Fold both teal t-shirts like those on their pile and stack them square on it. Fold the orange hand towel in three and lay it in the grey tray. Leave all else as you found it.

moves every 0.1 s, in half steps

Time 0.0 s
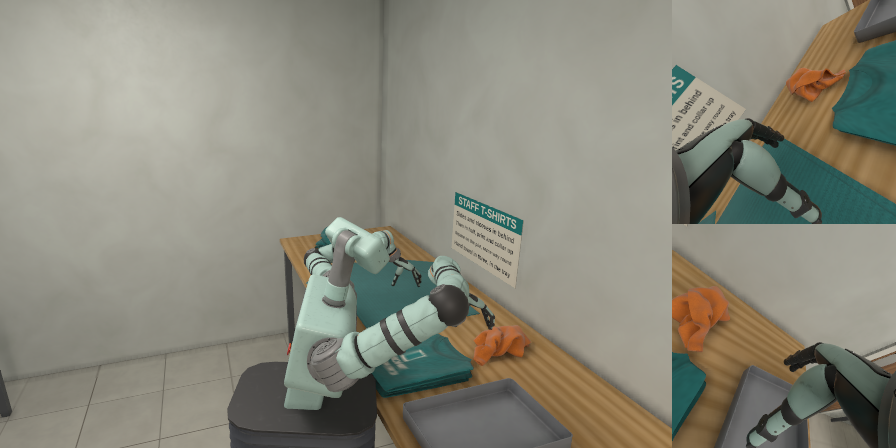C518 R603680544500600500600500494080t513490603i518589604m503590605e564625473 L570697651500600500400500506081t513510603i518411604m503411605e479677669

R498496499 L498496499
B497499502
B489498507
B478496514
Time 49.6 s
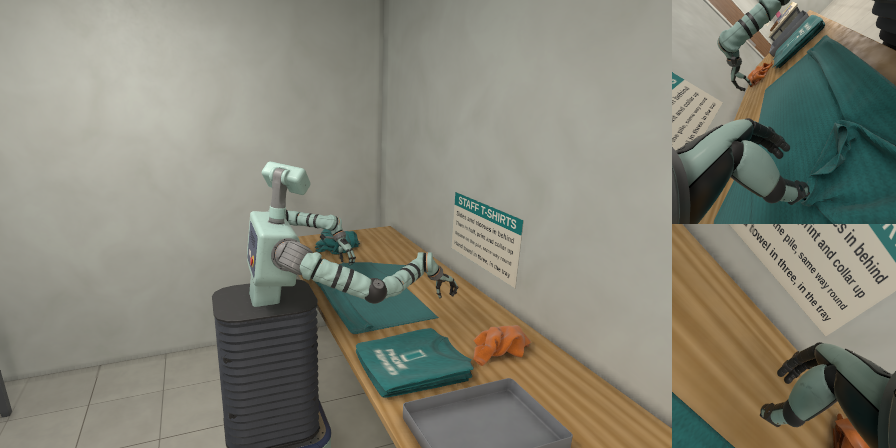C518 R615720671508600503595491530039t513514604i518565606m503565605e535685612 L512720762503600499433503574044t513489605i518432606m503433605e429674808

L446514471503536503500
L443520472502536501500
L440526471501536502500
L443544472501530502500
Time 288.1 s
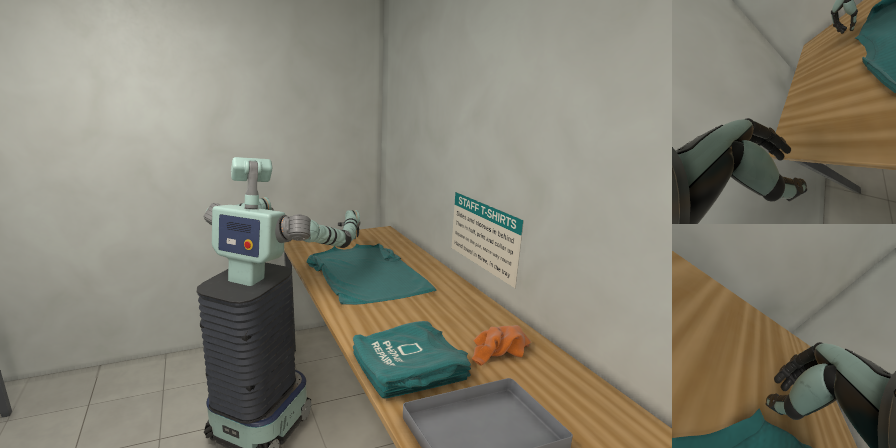C518 R529725875505598517527482595015t513525604i518554605m504553605e508693773 L417708854502600504454504411036t512485605i518436605m504436606e334682847

R490462501500504500500 L485496498498500501500
R494474500500504500500 L491496498
R497486497 L496496499
hold
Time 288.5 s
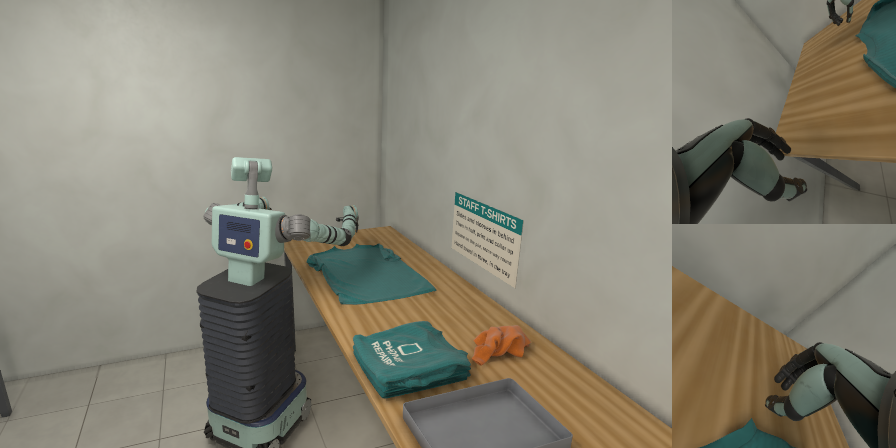C518 R527720875505598516529483594017t512524604i518554605m504554605e509691773 L415708854502600503454503411036t512485605i518436605m504436606e332682847

R499496498
hold
hold
hold
R501498496 L501496498
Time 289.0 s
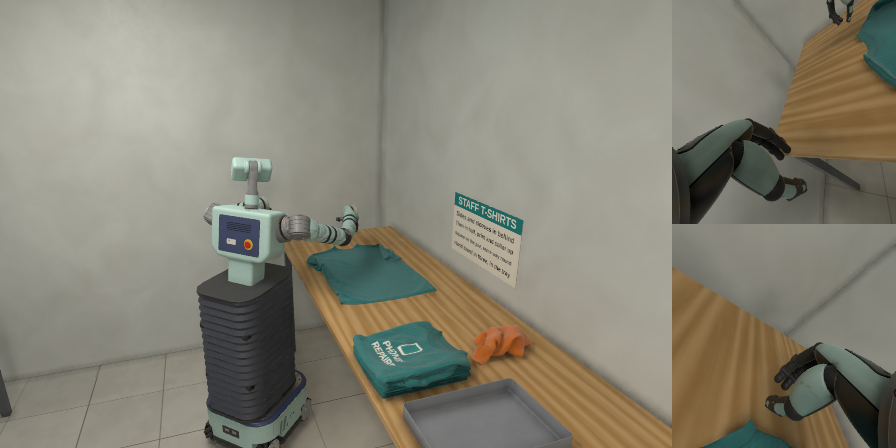C518 R527719875505599516529483594017t512524604i518554605m504554605e509691774 L415707854502600503454503411036t512485605i518436605m504436606e332682847

hold
hold
hold
B500500497
B499500490
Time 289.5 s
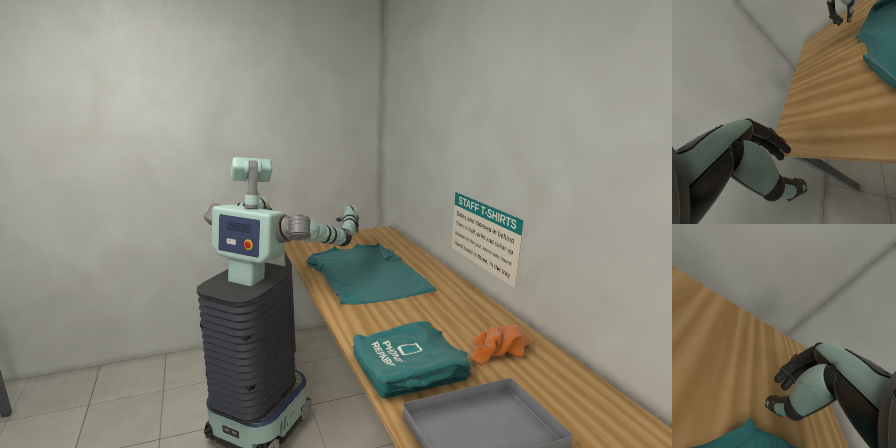C518 R528720875505599516530483594017t512524604i518554605m504554605e509691773 L415707854502600503454503411036t512485605i518436605m504436606e332682847

L501498496 B497500479
B495501468
B493501458
B492500449
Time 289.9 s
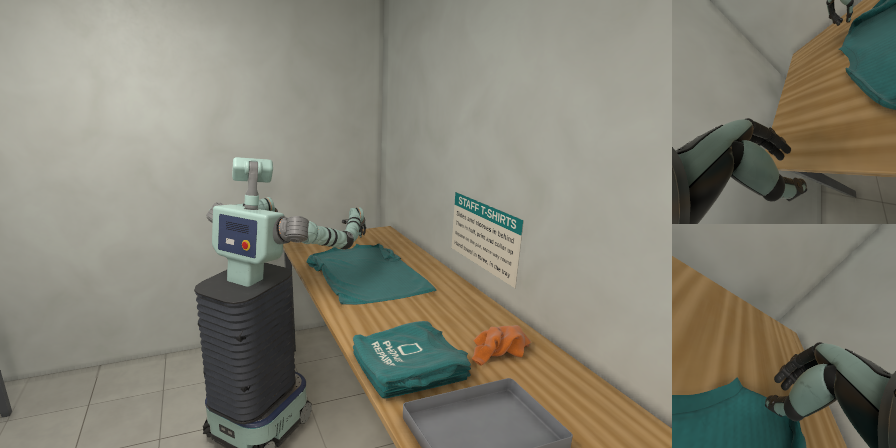C518 R540720860507599516538483591017t512524604i518554605m504554605e511691761 L426708850502600503446503416036t512485605i518436605m504436606e342682851

B491501441
B490501434
B489501429
B489501426
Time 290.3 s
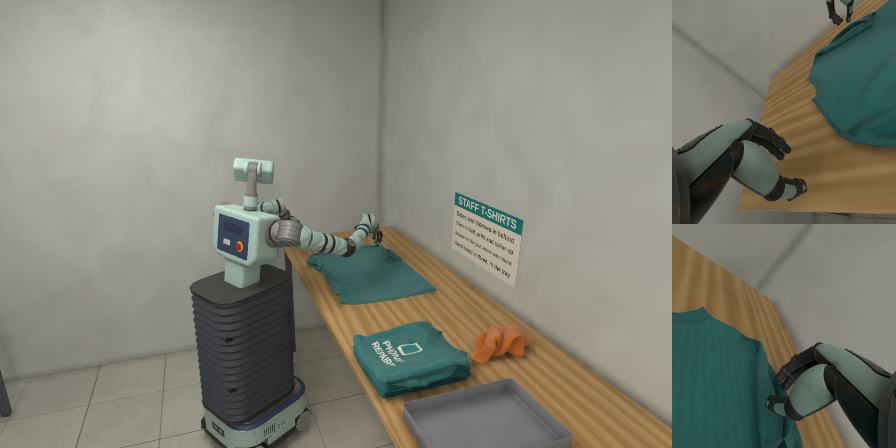C518 R560720826510599514556483581017t512524604i518554605m504554605e512691734 L446708838503600502430503428036t512485605i518436605m504436606e365682856

B489501423
B488501423
B488502425
B489502429
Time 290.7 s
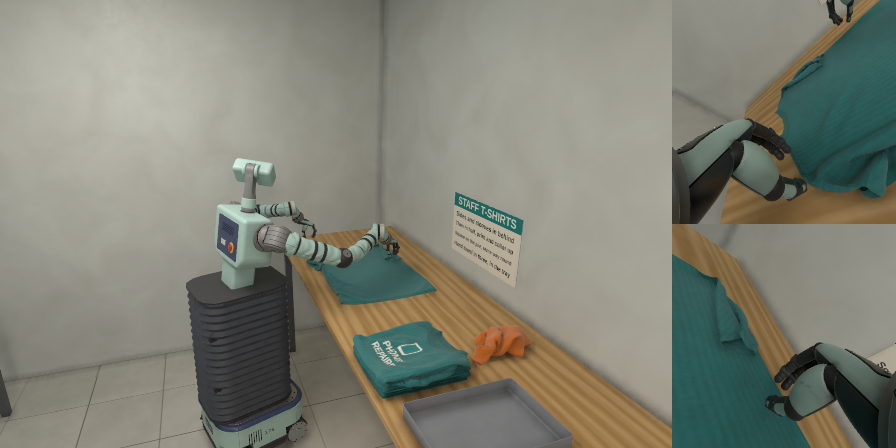C518 R574720781513599512573483566017t512524604i518554605m504554605e506691703 L466708819503600502415503447036t512485605i518436605m504436606e391682856

B490501434
B491500440
B492501448
B494501457
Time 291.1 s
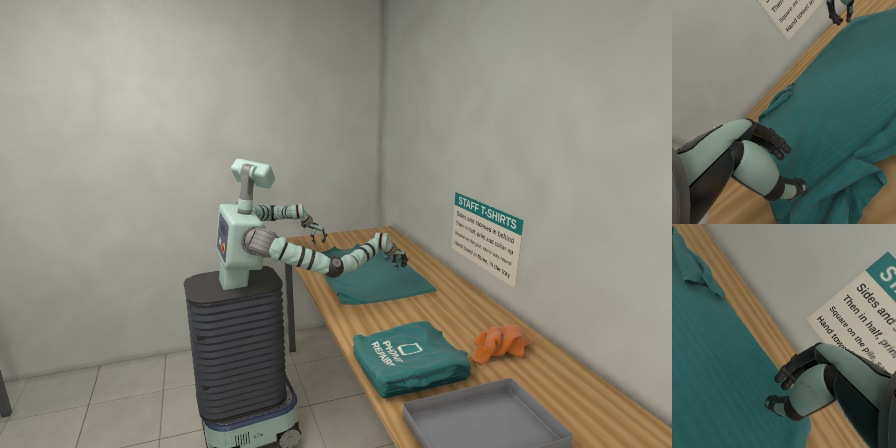C518 R577720743515598509584483551017t512524604i518554605m504554605e496691680 L479708802503600501407503463036t512485605i518436605m504436606e412682852

B495500467
B497500478
L498496501 B498500489
hold
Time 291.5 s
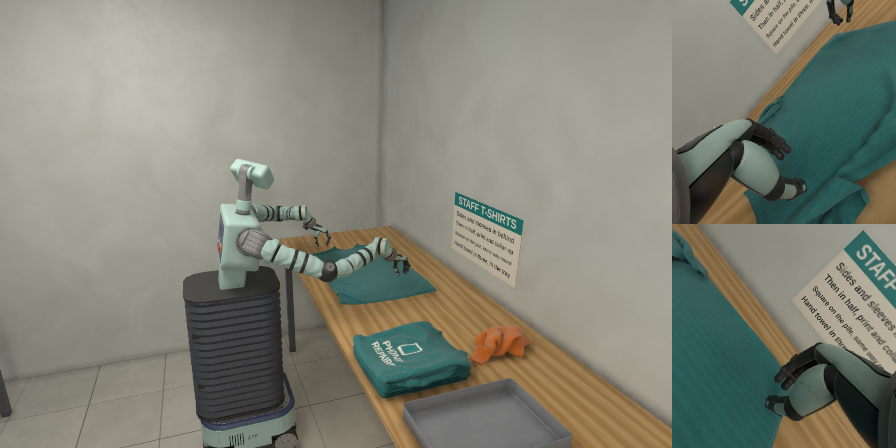C518 R577720729515598508588483545017t512524604i518554605m504554605e491691671 L483707794503600501405503470036t512485605i518436605m504436606e420682849

hold
hold
hold
hold
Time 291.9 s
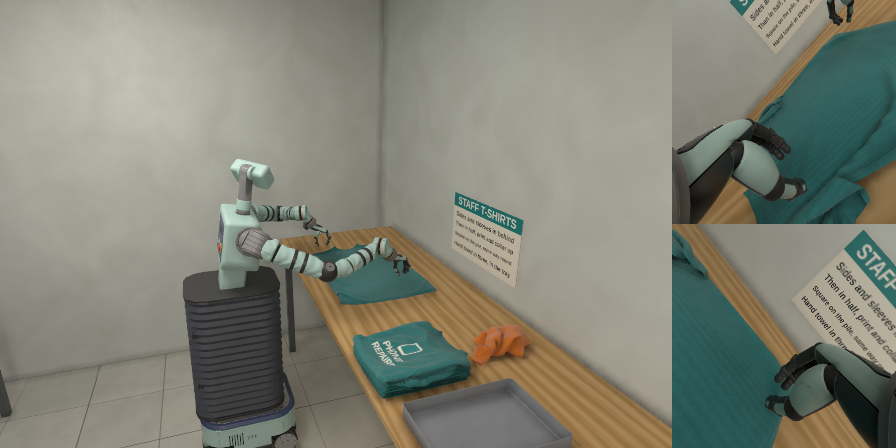C518 R577720729515599508588483545017t512524604i518554605m504554605e491691671 L483707794503600501405503470036t512485605i518436605m504436606e420682849

R483496492500502500500t500499500i500502500m500502500 L492498502t501501500i500499500
R467496486501504502500t500497500i500504500m500504500 L486502508t501502500m500499500
R451496480499506502500t500496500m500504500 L481504514501500502500
R438498478497508503500 L478508517t500502500i500498500m500498500
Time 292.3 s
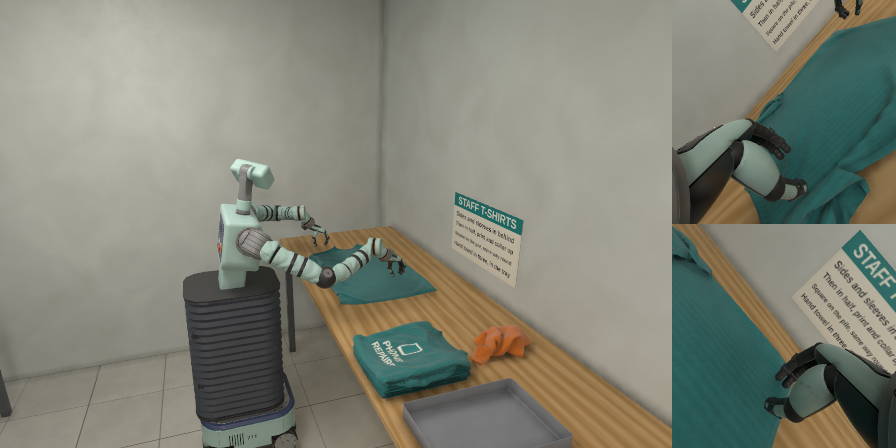C518 R569720726515599506590484542024t512521604i518557605m503558605e489695665 L480709797503600501405503470038t513486605i518436605m504435606e417682850

R435498474499510504500t500496500i500504500m500504500 L476510517m500499500
R435498474500510506500m500503500 L474512518499500502500t500502500m500499500
R435500474498508507500t500496500i500505500m500504500 L476514519t500501500i500499500
R433502475497506505500i500503500 L478514517t500501500i500499500m500499500
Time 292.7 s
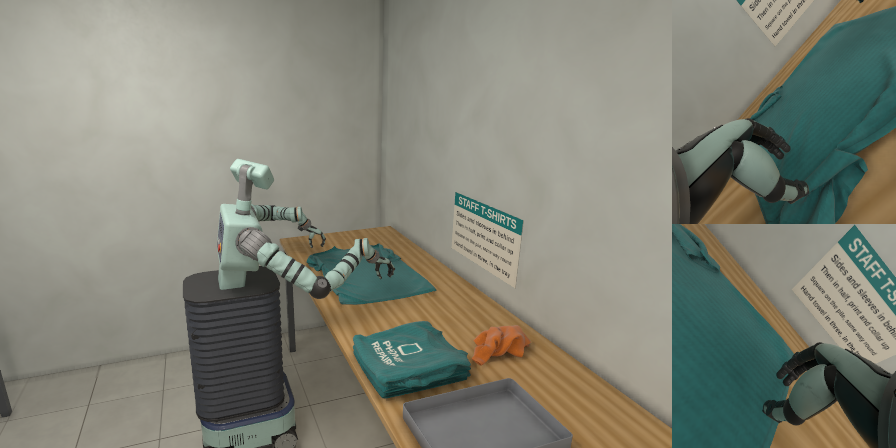C518 R556720721512599505592487536030t512518604i518561605m503561605e483702656 L476712800502600500404502470041t513488605i518434605m503434606e409682853

R435500474497506505500t500496500i500504500m500504500 L478516517501500502500
R435500474498506507500 L477518515t500501500i500499500m500499500
R434502473498506507500t501496500i500503500m500503500 L479518514
R434504473500506506500m500502500 L479518514
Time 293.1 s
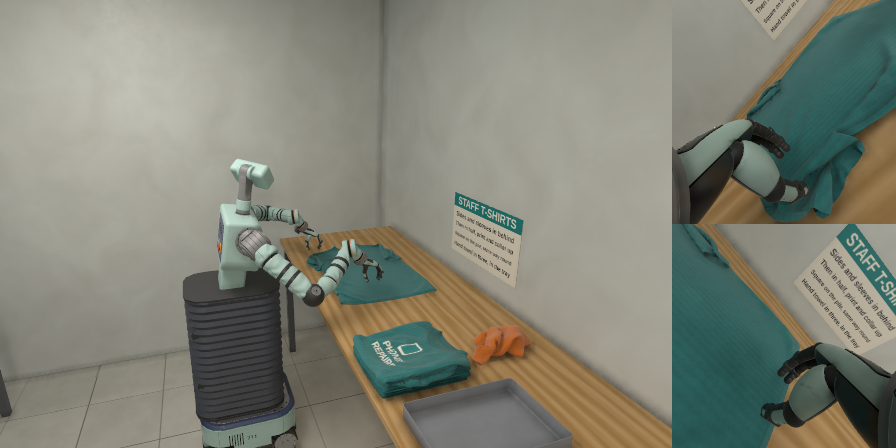C518 R540721714509600503595490531039t513514604i518565605m503565605e477707648 L470717804501600500404501471043t513488605i518433605m503433606e402683855

R435504474500504506500m500502500 L479520514
R435504474498502507500 L481522514
R435506474498500507500 L481522514501500502500
R434506473498500507500 L480522512
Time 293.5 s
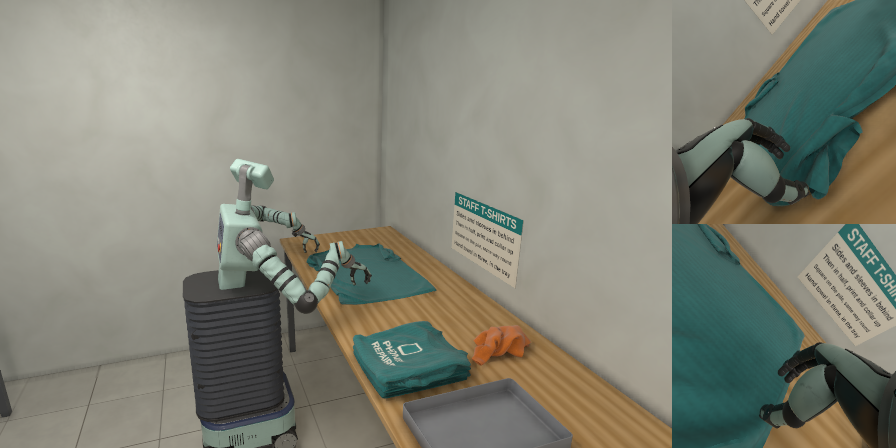C518 R526722708506600502595494530041t513512604i518566605m503567605e471710641 L466722808500600500404500471043t513488605i518433605m503433606e395684857

R437510474498500507500 L482522509
R439516475498500507500 L482522509
R439522475498500507500 L484524509
R444530476498500507500 L486528508
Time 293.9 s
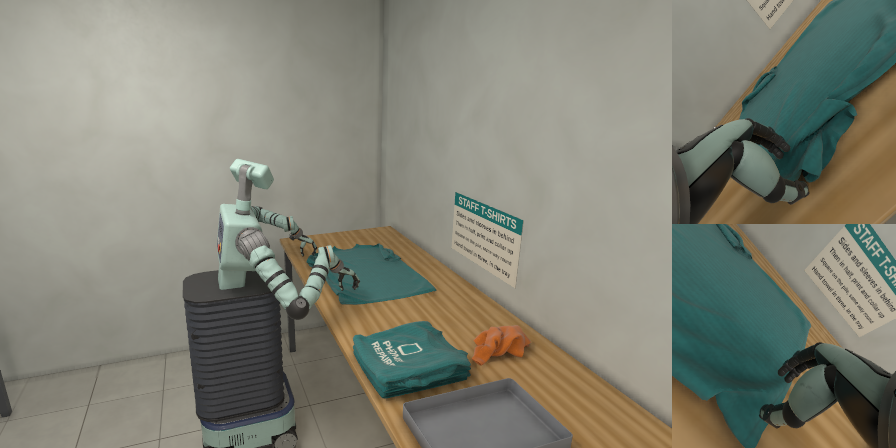C518 R512727703502600501595498530041t513512604i518566605m503567605e463712633 L463728810500600500404500471043t513488605i518433605m503433606e389685857

R460544482 L489538505
R474554489 L493544504
R488546493 L494536502
R495530497 L496522501
